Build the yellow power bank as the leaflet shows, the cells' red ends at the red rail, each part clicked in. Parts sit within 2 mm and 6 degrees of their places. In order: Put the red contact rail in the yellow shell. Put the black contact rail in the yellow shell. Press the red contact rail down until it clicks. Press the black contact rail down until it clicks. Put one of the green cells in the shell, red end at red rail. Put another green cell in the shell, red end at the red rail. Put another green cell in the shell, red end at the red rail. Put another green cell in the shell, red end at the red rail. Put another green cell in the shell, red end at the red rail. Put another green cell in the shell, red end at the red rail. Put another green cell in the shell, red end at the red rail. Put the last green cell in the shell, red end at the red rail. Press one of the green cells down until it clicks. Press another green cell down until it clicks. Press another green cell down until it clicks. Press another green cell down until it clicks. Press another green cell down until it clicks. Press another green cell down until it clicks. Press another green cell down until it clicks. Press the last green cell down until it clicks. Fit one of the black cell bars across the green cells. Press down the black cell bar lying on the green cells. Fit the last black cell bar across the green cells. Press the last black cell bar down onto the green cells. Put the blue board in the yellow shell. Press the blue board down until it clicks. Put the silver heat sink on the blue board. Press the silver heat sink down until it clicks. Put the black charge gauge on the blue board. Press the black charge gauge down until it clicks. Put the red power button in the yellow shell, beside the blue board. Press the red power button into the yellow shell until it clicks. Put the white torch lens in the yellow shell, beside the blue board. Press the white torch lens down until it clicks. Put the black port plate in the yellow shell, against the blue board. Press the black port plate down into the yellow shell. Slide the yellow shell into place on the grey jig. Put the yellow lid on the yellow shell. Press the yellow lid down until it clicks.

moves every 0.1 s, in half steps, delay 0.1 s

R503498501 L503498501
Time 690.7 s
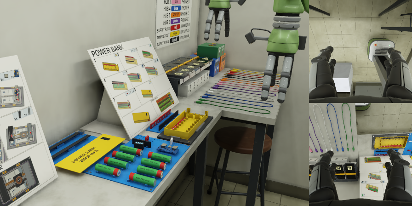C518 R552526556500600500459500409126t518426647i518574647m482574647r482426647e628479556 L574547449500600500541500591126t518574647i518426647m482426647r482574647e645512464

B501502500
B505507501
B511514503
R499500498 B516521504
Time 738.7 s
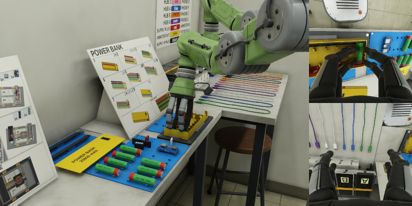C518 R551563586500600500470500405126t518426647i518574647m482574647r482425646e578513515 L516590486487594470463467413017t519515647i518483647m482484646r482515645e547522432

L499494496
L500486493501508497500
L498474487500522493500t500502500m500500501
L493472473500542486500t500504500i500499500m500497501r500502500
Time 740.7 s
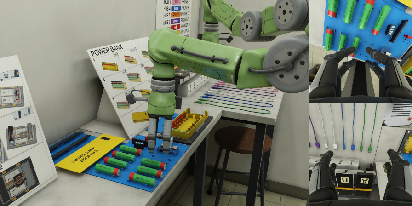C518 R551563586500600500470500405126t518426647i518574647m482574647r482425646e578514515 L502586442498600497507503600023t519519647i518480647m482481646r482519646e562520395

Re500494500 L494502477502540499500e508508497
L499500488500520500500e503504501
Le500500500
hold
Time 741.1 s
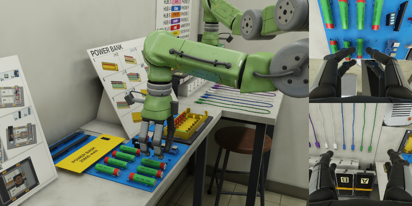C518 R551563586500600500470500405126t518426647i518574647m482574647r482425646e578513515 L500586437500600500540500592023t519519647i518480647m482481646r482519646e564522394

hold
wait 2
L497510499
L493522500
L492532498
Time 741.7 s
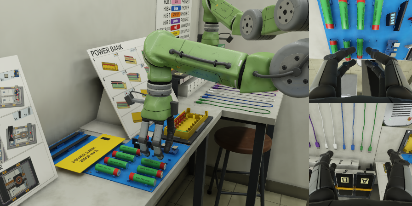C518 R551563586500600500470500405126t518426647i518574647m482574647r482425646e578513515 L500587437500600500540500592023t519519647i518480647m482481646r482519646e564522394

L492534498
L497528499502500499500
L500518500
hold
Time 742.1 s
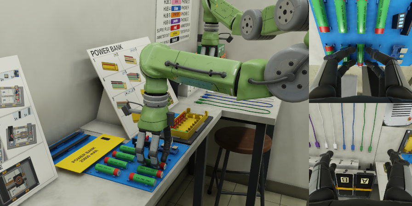C518 R551563586500600500470500405126t518426647i518574647m482574647r482425646e578513515 L499594437501600500540500592023t519519647i518480647m482481646r482519646e562524395

hold
Lt500497500i500502500m500502500r500498500
Lt500495500i500505500m500504500r500496500
Lt500495500
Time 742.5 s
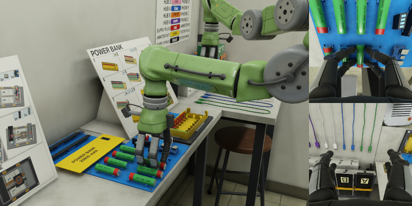C518 R551563586500600500470500405126t518426647i518574647m482574647r482425646e578513515 L498595437500600500540500592022t519519647i518481646m482481646r482519646e562525395

Lt500495500i500505500m500504500r500496500
Lt500500499i500499500m500499500r500496500
Lt500497499i500504499m500504499r500497499
Lt500492497i500511496m500510496r500491497
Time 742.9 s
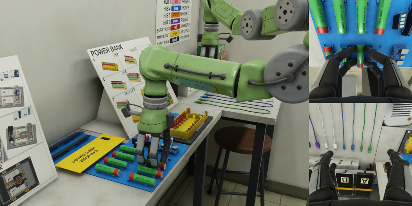C518 R551563586500600500470500405126t518426647i518574647m482574647r482425646e578513515 L498594437500600500540499592016t519515647i518483647m482483647r482515647e562525395

Lt500488495i500517493m500516493r500485493
Lt500488495i500518492m500517493r500484493
hold
Li500517493m500515494
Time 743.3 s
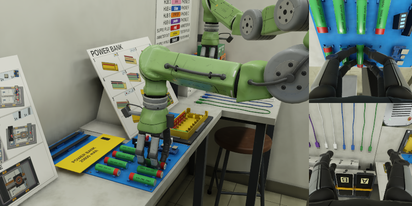C518 R551563586500600500470500405126t518426647i518574647m482574647r482425646e578513515 L498595437500600500540499592013t519513646i518484646m482485646r482514646e562525395

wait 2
L501496497
L502488499500498500500
L501472502498494501500
L503458508498484501500
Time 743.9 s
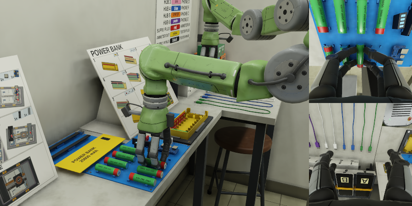C518 R551563586500600500470500405126t518426647i518574647m482574647r482425646e578513515 L498594437501600500539499592013t519513646i518485646m482485646r482514646e562525395

L510456522498462501500
L515464536497438502500
L518476551495414503500
L522488560496400505500
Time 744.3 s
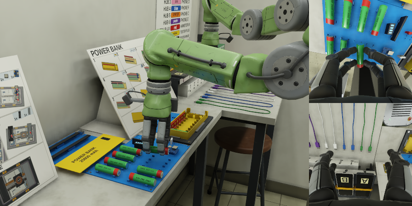C518 R551563586500600500470500405126t518426647i518574647m482574647r482425646e578513515 L500586441500600499520501598013t519513646i518485646m482485646r482514646e561523395

L524494563496392508500
L525496565496388508500
L527498564497390509500
L527500564498390511500
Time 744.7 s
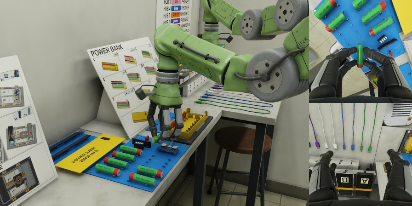C518 R551563586500600500470500405126t518426647i518574647m482574647r482425646e578513515 L504584454497600494448504586013t519513646i518485646m482485646r482514646e556527401

L525502565499388513500
L525502565500388514500
L526502562501390516500
L526502562502390518500
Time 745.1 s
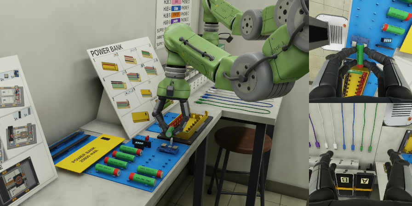C518 R551563586500600500470500405126t518426647i518574647m482574647r482425646e578513515 L510584470495599488401496511013t519513646i518485646m482485646r482514646e551530410

L524504563502390518500
L524504563502394518500
L524502556502404518500
L519502545502420518500
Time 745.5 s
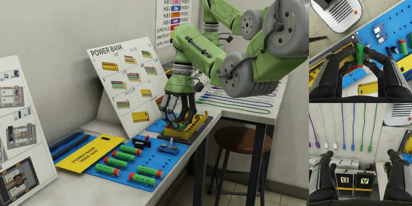C518 R551563586500600500470500405126t518426647i518574647m482574647r482425646e578513515 L515585484493598483425483436013t519513646i518485646m482485646r482514646e548532423

L512500528504446512500
L507500514502470506500
L503498505501488502500
L502500499503496501500
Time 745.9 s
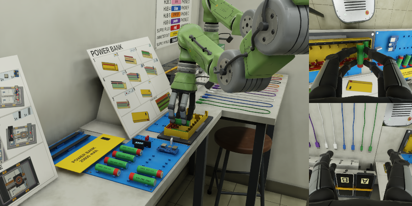C518 R551563587500600500470500405126t518426647i518574647m482574647r482425646e578513515 L518586491491598480460478411013t519513646i518485646m482485646r482514646e547532430

hold
hold
hold
L502500499499500498500
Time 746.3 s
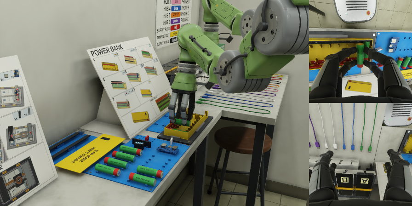C518 R551563586500600500470500405126t518426647i518574647m482574647r482425646e578513515 L518586491492598481462479410013t519513646i518485646m482485646r482514646e547532430

L501502497
L501508497
L501514497e500498500
L502514496
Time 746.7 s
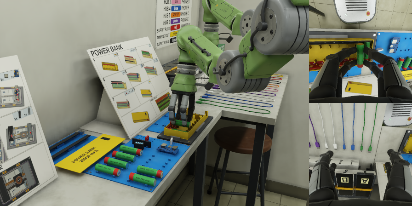C518 R551563586500600500470500405126t518426647i518574647m482574647r482425646e578513515 L518588491492598480462479410013t519513646i518485646m482485646r482514646e547532430

L502514496
hold
hold
hold
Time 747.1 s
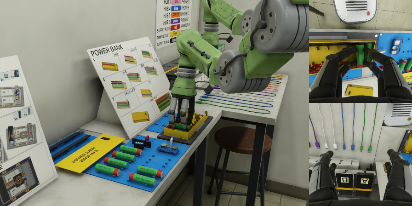C518 R551563586500600500470500405126t518426647i518574647m482574647r482425646e578513515 L518590491492598480462479410013t519513646i518485646m482485646r482514646e547533430

L501500497
Lt500491496i500513495m500511496r500489495
Lt500497499i500504499m500504499r500496499
L502498499498500501500t500501500i500499500m500499500r500501500
Lt500501500i500499500m500499500r500501500
L502498499500500500500t500502500i500499500m500498500r500502500
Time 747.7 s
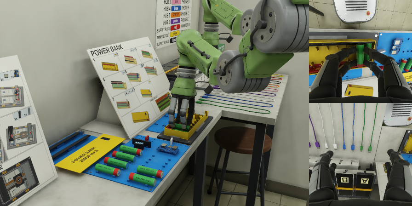C518 R551563586500600500470500405126t518426647i518574647m482574647r482425646e578513515 L518590491492598480462478410015t519514646i518483647m482484646r482515646e547532430

Li500499500
Lt500502500
L499494496r500501500
L497488492r500501500
